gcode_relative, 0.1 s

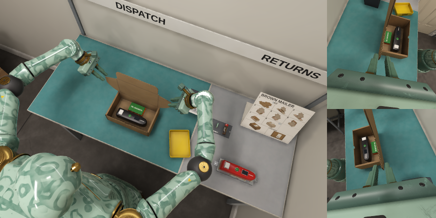R 605 -173 204, -1 64 -76, 100 1 0, 20. L 590 201 204, 3 -64 -77, -100 -4 0, 20. Base. Camera 157 -275 1235, 36 11 -93, 41 -91 5

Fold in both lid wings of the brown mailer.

T1 G91 G1 X-0.3 Y3.8 Z-4.5 A0.0 B0.0 C0.0 S20.2
T2 G91 G1 X0.4 Y-3.8 Z-4.4 A0.0 B0.0 C0.0 S20.3
